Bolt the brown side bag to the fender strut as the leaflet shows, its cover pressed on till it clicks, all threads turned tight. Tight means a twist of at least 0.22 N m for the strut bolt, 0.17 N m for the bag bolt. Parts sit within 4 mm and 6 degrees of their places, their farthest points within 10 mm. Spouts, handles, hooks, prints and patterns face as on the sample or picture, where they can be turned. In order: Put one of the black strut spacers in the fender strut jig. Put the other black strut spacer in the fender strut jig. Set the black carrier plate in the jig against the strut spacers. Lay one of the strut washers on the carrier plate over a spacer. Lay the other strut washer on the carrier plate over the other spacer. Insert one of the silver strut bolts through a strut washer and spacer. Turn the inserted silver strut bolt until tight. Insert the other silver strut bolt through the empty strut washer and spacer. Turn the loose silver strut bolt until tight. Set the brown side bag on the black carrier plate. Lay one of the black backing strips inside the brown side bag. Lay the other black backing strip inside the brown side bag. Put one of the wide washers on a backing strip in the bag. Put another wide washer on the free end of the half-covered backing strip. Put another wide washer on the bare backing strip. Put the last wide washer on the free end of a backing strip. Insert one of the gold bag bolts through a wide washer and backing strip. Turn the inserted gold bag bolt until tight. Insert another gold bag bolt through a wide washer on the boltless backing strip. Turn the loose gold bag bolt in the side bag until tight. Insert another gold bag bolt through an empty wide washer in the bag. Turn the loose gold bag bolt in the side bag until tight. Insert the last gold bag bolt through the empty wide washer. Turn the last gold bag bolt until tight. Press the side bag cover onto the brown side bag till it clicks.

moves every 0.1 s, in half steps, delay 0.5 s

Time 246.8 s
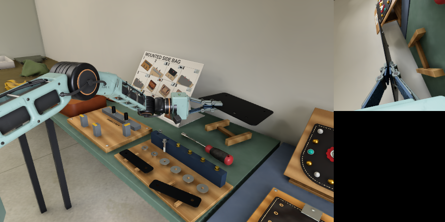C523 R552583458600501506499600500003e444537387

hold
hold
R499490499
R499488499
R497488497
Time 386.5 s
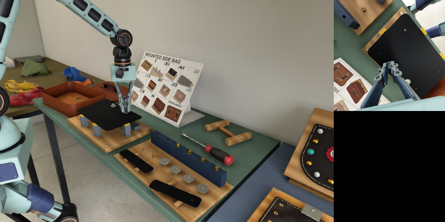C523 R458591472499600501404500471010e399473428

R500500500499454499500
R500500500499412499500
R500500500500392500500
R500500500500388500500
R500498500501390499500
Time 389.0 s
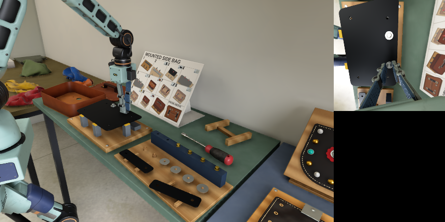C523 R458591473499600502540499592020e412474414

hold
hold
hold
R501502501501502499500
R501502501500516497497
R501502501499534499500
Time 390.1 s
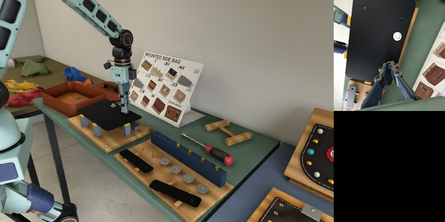C523 R458591472499600501528499596010e412474413

R500502500500612500500
R500502500500612500500
R500502500500610500500
R500502500500610500500
R500502500499610501500
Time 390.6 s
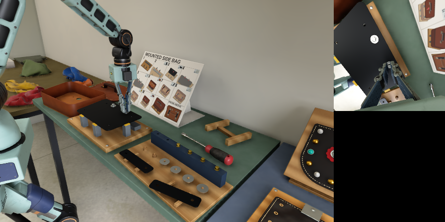C523 R458591473500600500590500544010e409474417

R500502500499610501500
R500502500500610500500
R500502500500610500500
R500502500500610500500
R500502500500610500500
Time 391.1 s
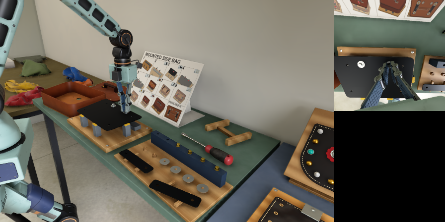C523 R458591473500600500583500444010e406473421

R500502500500610500500
R499500501500610500500
R499500501499610499500
R499500501500610500500
R500502500500610500500
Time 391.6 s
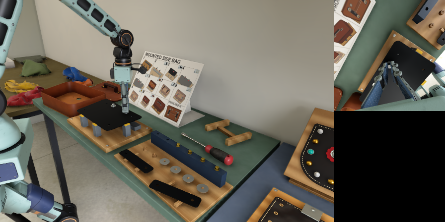C523 R458591472499600500493500400010e403473425

R500502500500608500500
R501502501500602500500
R501500501500564500500
hold
hold
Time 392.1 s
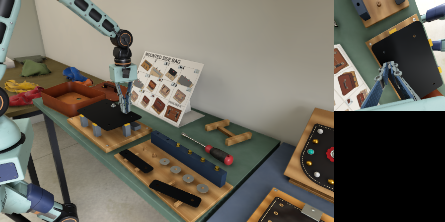C523 R458591472499600501411499455010e400473428

R501500501500500500500
hold
hold
R501500501500498500510
hold
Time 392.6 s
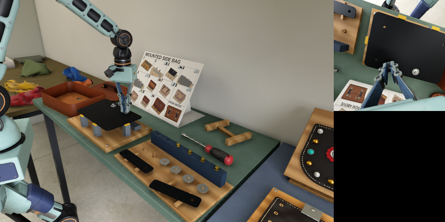C523 R458592472499600501403499523010e397474431

R500502500
hold
R499500499500494500500
R500500500500456500500
R500500500500414500500
R500500500501398499500
R500500500501394499500
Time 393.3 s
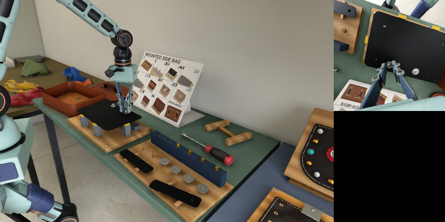C523 R458592473499600501403499523020e398474431

R500500500500394500500
R501500501500394500500
R500500500500394500500
R500500500500394500500
R500500500500392500500
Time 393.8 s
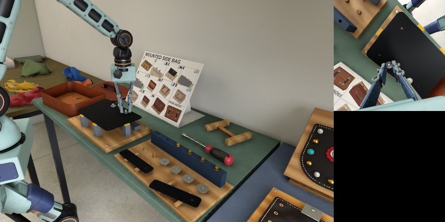C523 R458592472499600501404500471020e399473429

R500500500503394500500
R500500500503394500500
R500500500500394500500
R500500500499394499500
R500500500500394500500
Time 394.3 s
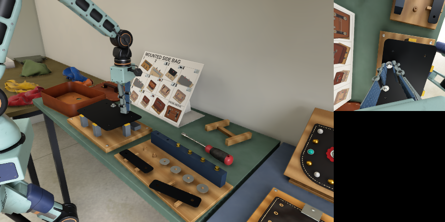C523 R458592472499600501474500404020e402473425

R500500500500394500500
R500500500501394499500
R500500500501394499500
R500500500500392500500
R500500500500392500500
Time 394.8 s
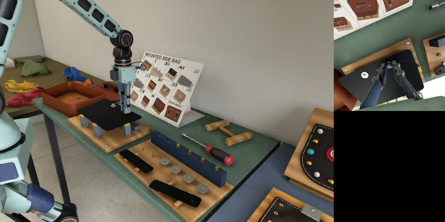C523 R458592473499600501560501420020e405473422

R500500500500394500500
R499500499500394500500
R500500500500394500500
R500500500500394500500
R500500500503392500500
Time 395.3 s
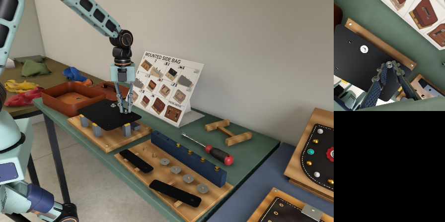C523 R458591472499600501598501518020e408474418

R500500500503394500500
R500500500500402500500
R500500500500438500500
R500500500500480500500
hold
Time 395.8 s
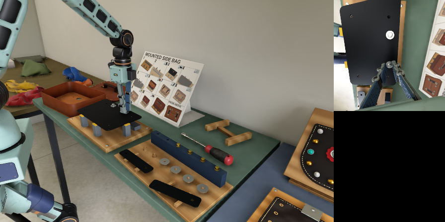C523 R458591472499600500538500593020e412475414

hold
R500500500500500500480
hold
hold
hold
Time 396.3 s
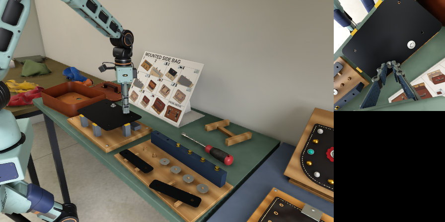C523 R458591472499600501471499596020e415476411

hold
hold
R500502500500508500500
R500502500500546500500
R500504500500584500500
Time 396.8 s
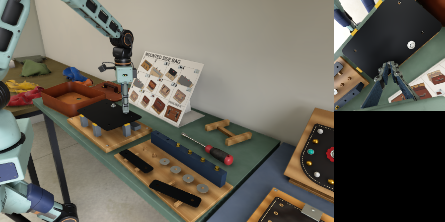C523 R458591472499600501471499596010e415476411

R500506500500604500500
R500506500499606501500
R500508500499608501500
R500510500497606500500
R500510500497606500500
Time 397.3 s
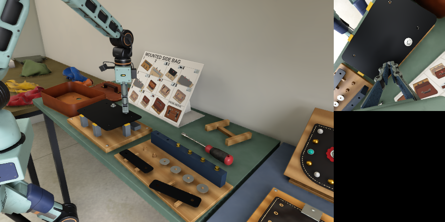C523 R458591472499600501495499600009e415475411

R500512500499608501500
R500514500499608501500
R500514500499608501500
R500516500499606501500
R500516500499606501500
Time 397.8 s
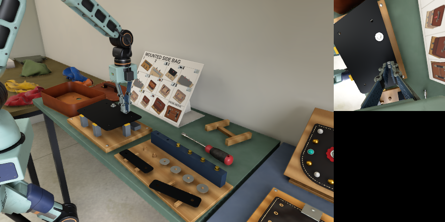C523 R458591472499600501581500559009e410474416

R500518500499608501500
R500518500499606501500
R500516500499606501500
R500516500499608501500
R500516500499606501500
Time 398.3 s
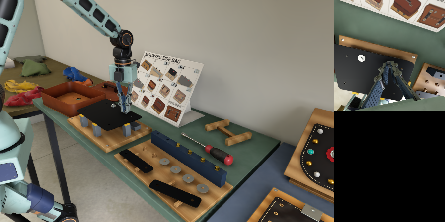C523 R458591472499600501596501473009e407474420

R500516500499608501500
R500516500499608501500
R500516500499608501500
R500516500499606501500
R500516500499606501500
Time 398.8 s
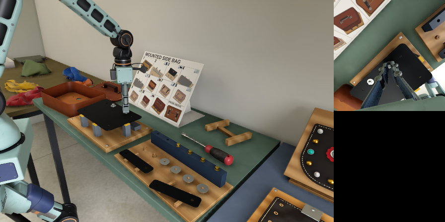C523 R458592472499600501519501402009e404473424

R500516500499608501500
R500516500499610501500
R500516500499606501500
R500516500499600501500
R500510500497562500500
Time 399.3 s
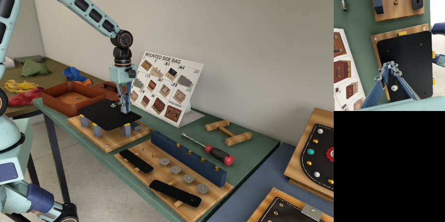C523 R458592472499600502434500424009e401473427

R500502500
R500502500499504501500
hold
hold
R500500500500500500510
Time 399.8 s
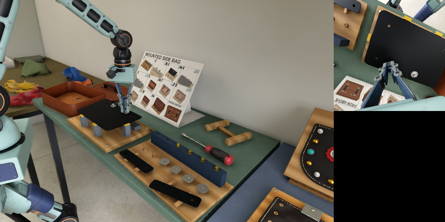C523 R458592472499600502401499512009e398474431

hold
hold
hold
R501502501500474500500
R500500500500432500500
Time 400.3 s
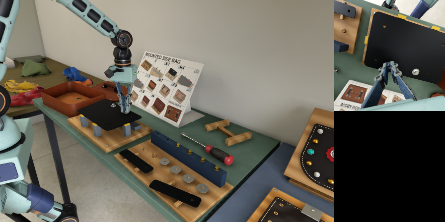C523 R458592472499600501403499523009e397474432

R500500500500404500500
R500500500500394500500
R500500500500392500500
R500500500501394499500
R500500500501394499500
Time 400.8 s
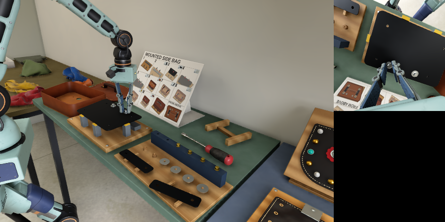C523 R458592473499600501400499509020e398474431

R500500500500394500500
R501500501500392500500
R500500500500394500500
R500500500500394500500
R500500500500392500500
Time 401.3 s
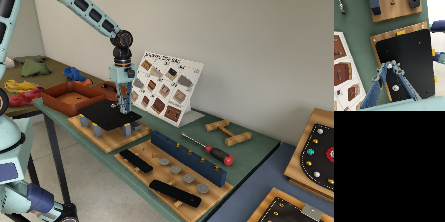C523 R458592472499600501438500422020e400473427

R500500500500394500500
R500502500500394500500
R500502500501392501500
R500500500500394500500
R500500500501394499500
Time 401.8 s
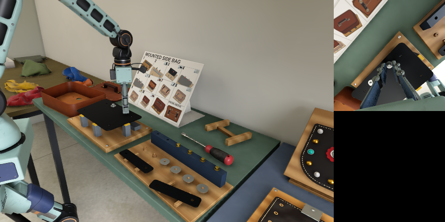C523 R458592473499600501533501406020e403473424

R500500500501394499500
R501500499500392500500
R500500500500394500500
R499500501500392500500
R500500500500394500500
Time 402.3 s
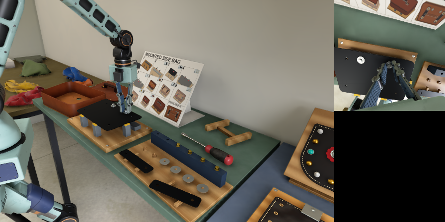C523 R458592472499600501595501468020e406473420

R500500500501392499500
R500500500503392500500
R500500500500394500500
R500500500500394500500
R500500500500418500500
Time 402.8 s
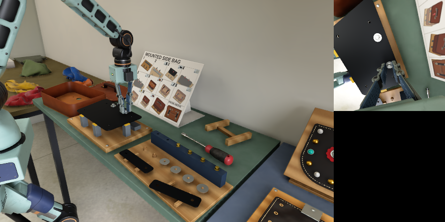C523 R458592473499600501571500570020e410474417

R500500500500460500500
hold
hold
hold
R500500500500502500480
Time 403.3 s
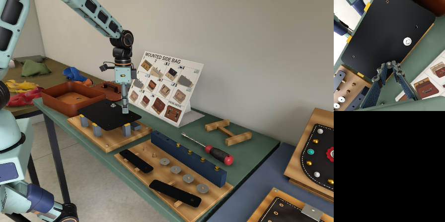C523 R458592473499600501488499599020e414475412

hold
hold
hold
hold
hold
R500502500500524500500
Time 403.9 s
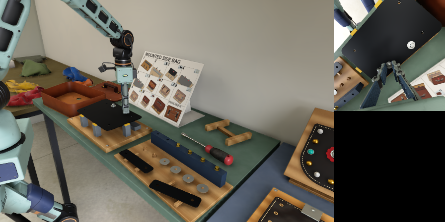C523 R458592473499600501471499596020e415476411

R500504500500566500500
R500504500500596500500
R500506500500606500500
R500508500500610500500
R500508500499608501500
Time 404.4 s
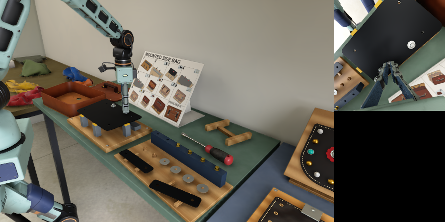C523 R458591472499600501472499596009e415475411

R500510500499608501500
R500512500497608500500
R500512500497608500500
R500514500499608501500
R500516500499608501500
